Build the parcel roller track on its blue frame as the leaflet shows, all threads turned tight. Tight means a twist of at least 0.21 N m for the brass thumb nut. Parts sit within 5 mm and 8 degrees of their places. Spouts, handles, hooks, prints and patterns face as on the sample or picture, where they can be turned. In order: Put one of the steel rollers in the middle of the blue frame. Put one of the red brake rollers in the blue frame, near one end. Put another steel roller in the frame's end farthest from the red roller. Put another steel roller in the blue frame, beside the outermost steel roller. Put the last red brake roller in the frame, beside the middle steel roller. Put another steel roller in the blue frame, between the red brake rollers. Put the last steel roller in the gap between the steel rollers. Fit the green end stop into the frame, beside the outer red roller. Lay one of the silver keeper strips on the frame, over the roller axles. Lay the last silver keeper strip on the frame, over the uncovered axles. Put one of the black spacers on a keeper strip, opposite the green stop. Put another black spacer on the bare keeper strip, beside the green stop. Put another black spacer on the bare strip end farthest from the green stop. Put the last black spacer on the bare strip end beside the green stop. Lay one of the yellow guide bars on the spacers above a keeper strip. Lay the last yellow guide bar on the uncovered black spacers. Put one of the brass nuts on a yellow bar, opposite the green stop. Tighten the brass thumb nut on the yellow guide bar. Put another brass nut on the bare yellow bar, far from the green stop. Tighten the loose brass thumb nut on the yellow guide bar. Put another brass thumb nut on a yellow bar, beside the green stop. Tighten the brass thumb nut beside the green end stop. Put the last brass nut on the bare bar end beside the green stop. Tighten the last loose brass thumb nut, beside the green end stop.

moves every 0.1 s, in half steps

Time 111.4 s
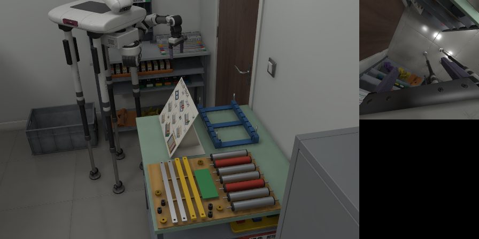C533 R492726800500600500444500417110e434689867

hold
R500494500
R500480500e500482500
R500464500e500464500
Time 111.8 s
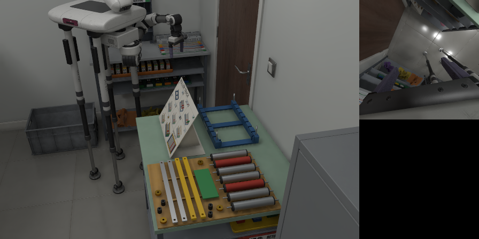C533 R492723800500600500444500417110e434688867

R500452500e500452500
R500450500e500452500
R500452500e500454500
R500462500e500458500
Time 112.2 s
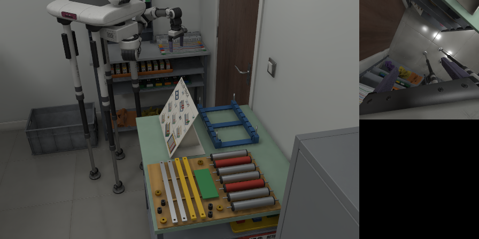C533 R492714800500600500444500417110e434678867

R500478500e499472501
hold
hold
hold
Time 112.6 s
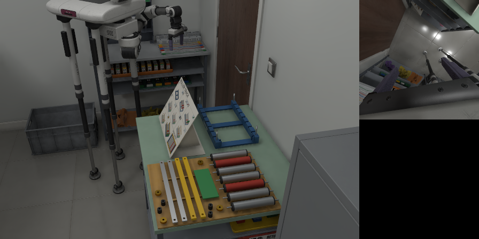C533 R492711800500600500444500417110e434674867

hold
hold
Re510514505
Re525536509
Re532548511
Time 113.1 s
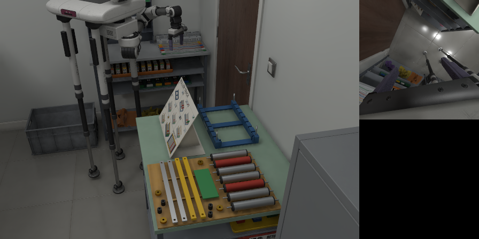C533 R492711800500600500444500417110e436678868

Re527540508
hold
hold
hold
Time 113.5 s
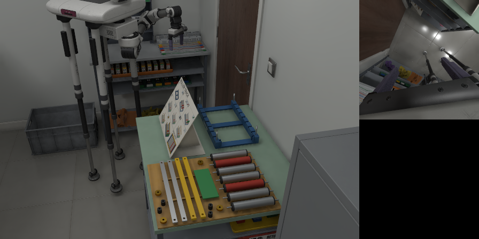C533 R492711800500600500444500417110e440683868

B500499500
B501496499
R500500500 B503491499
B504486498
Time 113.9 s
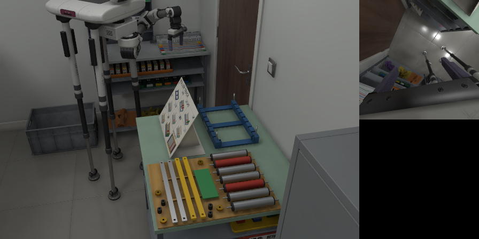C533 R491711798500600500444500417110e439683867

B506481498
B507477497
B508473496
B509469496
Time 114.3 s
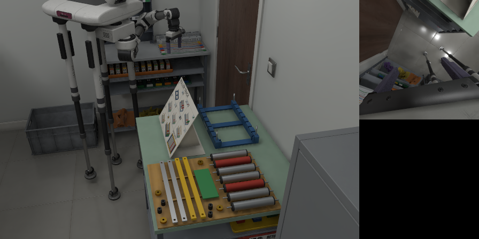C533 R488711786500600500443500418110e437682857

B510466496
B510463495
B511461494
B512458494
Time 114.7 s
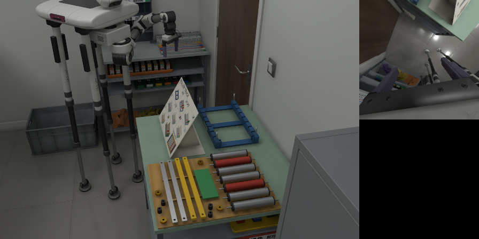C533 R482711769500600500442500419110e433682841

B513456494
B513455494
B513455494
B513454494
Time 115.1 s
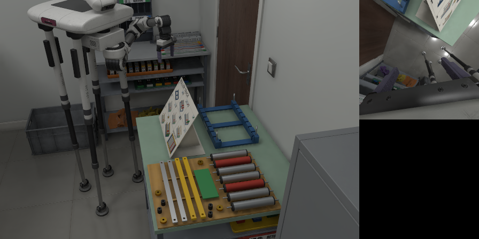C533 R475711749500600500440500420110e427682822

B513454494
B513455494
B513456494
B513458494
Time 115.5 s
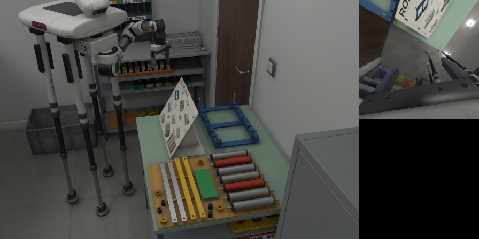C533 R468711728500600500439500421110e421682802

B512460495
B511462495
B510465496
B509468496
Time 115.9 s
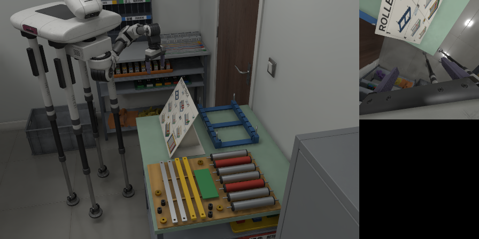C533 R462711713500600500438500421110e416682785

B508472496
B507476496
B506481497
B504485498
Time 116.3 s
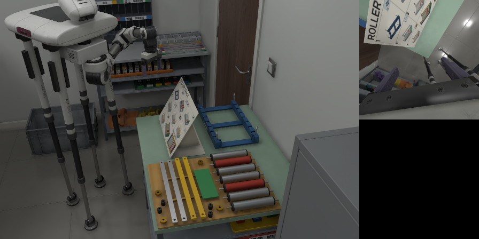C533 R458711702500600500437500422110e412682775

B503489499
hold
B501497501
B503496504
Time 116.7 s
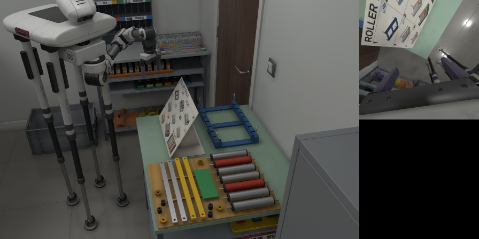C533 R457711699500600500437500422110e411682772

B505492508
B509487513
B512482518
B515477523
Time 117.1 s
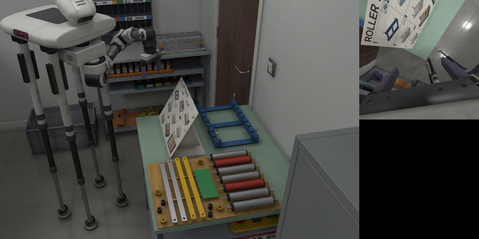C533 R458711697500600500441500420110e409682769

B517473527
B519469530
B522466534
B524463537
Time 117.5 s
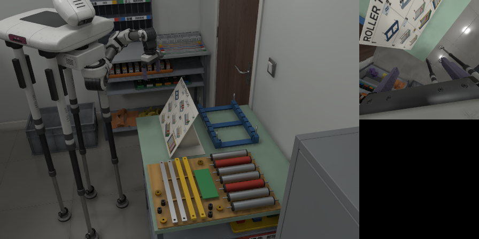C533 R458711693500600500448500415110e404682760

B526461540
B527459542
B529457544
B530456545
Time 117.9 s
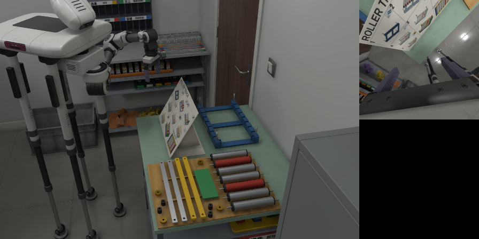C533 R460711689500600500457500410110e398682748

B530456545
B530456545
B529456545
B529457544
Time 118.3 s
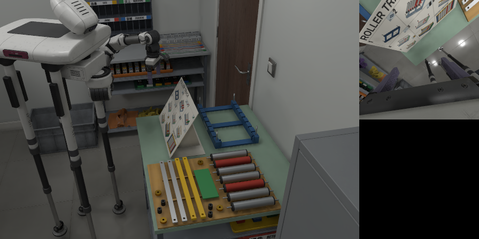C533 R463711683500600500471500404110e394682734

B528459542
B526461540
B524463538
B522465535
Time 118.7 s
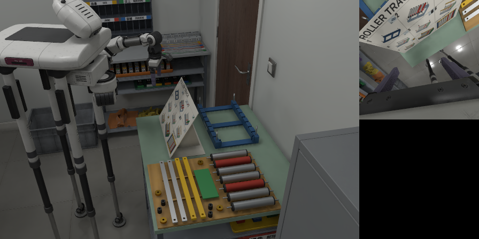C533 R466711679500600500482500402110e391682722

B520469531
B518473527
B515477524
B512481520
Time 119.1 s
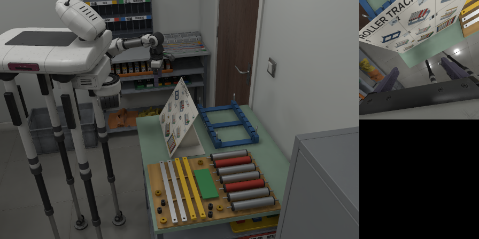C533 R468711676500600500490500401110e390682712

B509486515
B506490509
B503495504
hold
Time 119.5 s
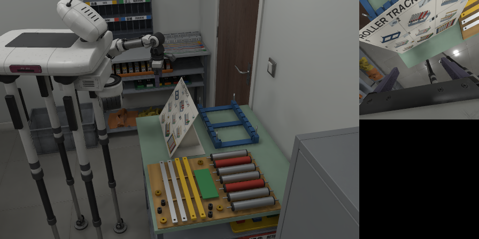C533 R469711675500600500492500400110e390682709

hold
hold
hold
R514500488500500500460e507478494
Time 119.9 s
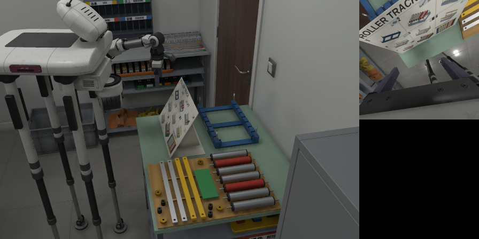C533 R469711675500600500492500400110e390682709

R531500476500498500460e525464494
R556500458500496500460e559458498
R575502445500494500460e586460500
R585504436500494500460e604462496
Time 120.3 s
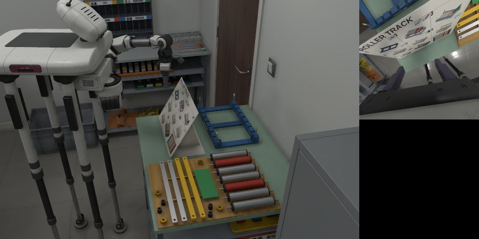C533 R481711666499600500495500400071e401674708

R587504434500494500471e614476493
R589504433500494498500e622500495
R591506433500494498500e625510490
R589510435500494498500e617504480
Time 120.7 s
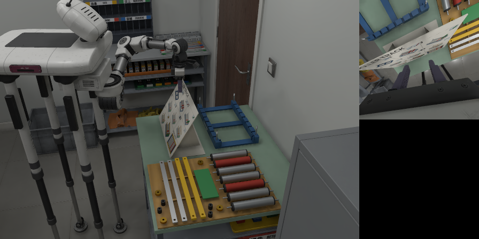C533 R500712652499600500500500400050e426672706

R589512433500494498500e606492468
R587514434500494498500e599488460
R587518434500494500500e596492454
R589522435500494500500e600514455
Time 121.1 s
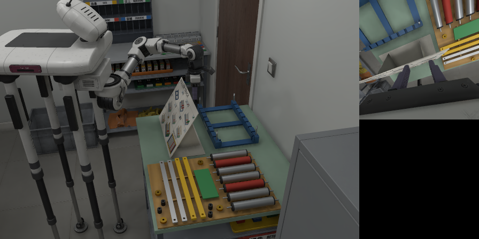C533 R515715640499600500503500400050e448670698

R587526436500494498500e602534455
R586532438500494498500
R584536439500492498500
R582542439500492498500
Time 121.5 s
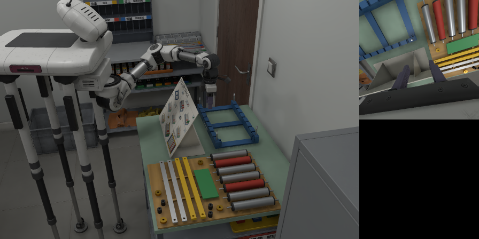C533 R535722624500600500509500400050e467676688

R581550441500494498500
R576560447500494500500e562526442
R570568450500494500500
R561580456500494498500
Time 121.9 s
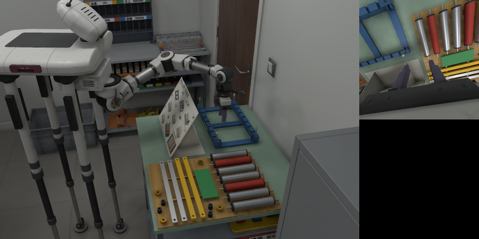C533 R549733614499600501513501401050e481682675

R551590463498494499500
R539596474500494498500e530548472
R529596483500494498500e522544480
R516578490e512534491
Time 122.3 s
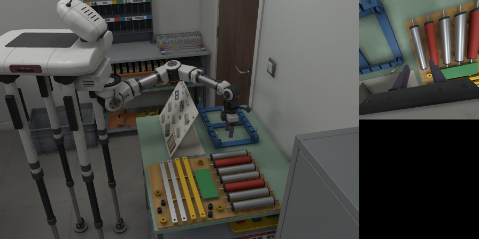C533 R558755608500600500517500402050e489692668

R509554496500496500500e509528494
R504526499500498500500
hold
hold
hold
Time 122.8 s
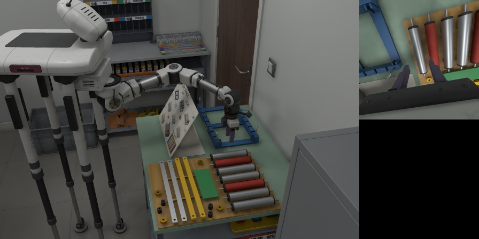C533 R558759607500600500518500402050e490696667

hold
R502516500
R504536499
R506564499
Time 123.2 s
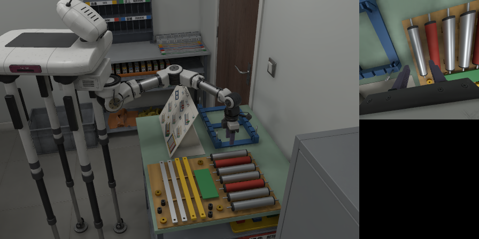C533 R559763607500600500518500402050e490698667

R504580499e505538497
R502574500e503530497
R502552500
R500524500
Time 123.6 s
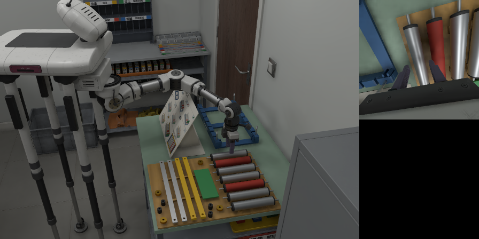C533 R559778607500600500518500402050e491704666

R500508500
hold
R500500500
hold
R500500500500502500500e504470491
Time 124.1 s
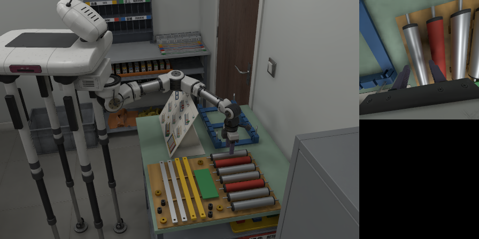C533 R559778607500600500518500402050e491705666

R500500500e503440485
Re503426477
R498500499e503430470
Re500432467
